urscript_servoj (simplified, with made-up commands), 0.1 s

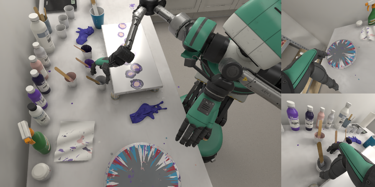R joints 89 109 -80 129 51 -87 123, 393 -533 93, 27 -2 -96, -8 -100 0, 74, tips 15 3 124, 24 92 126, 6 92 125, -10 40 66, -21 39 59. L joints 131 14 -81 95 81 -98 79, 493 -66 317, 0 0 -100, -100 0 0, 96, tips 15 12 123, 21 -106 124, 4 -106 125, -13 -107 122, -28 -104 102. Torso joints 148. Camera 803 -99 901, -47 -23 -85, -54 84 7
right: servoj([1.5501, 1.9101, -1.3962, 2.2469, 0.8966, -1.5202, 2.1498])
right: rq_move(59)
right: set_thumb([0.015, 0.003, 0.124])
right: set_index([0.024, 0.092, 0.126])
right: set_middle([0.006, 0.092, 0.125])
right: set_ring([-0.010, 0.040, 0.066])
right: set_little([-0.021, 0.039, 0.059])
left: servoj([2.2936, 0.2439, -1.4071, 1.6523, 1.4058, -1.7036, 1.3841])
left: rq_move(0)
left: set_thumb([0.015, 0.012, 0.123])
left: set_index([0.021, -0.106, 0.124])
left: set_middle([0.004, -0.106, 0.125])
left: set_ring([-0.013, -0.107, 0.122])
left: set_little([-0.028, -0.104, 0.102])
set_torso([0.148])

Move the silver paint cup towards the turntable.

right: servoj([1.5177, 1.8993, -1.4356, 2.2401, 0.8559, -1.4771, 2.1928])
right: rq_move(80)
right: set_thumb([0.015, 0.008, 0.124])
right: set_index([0.024, 0.088, 0.126])
right: set_middle([0.006, 0.087, 0.125])
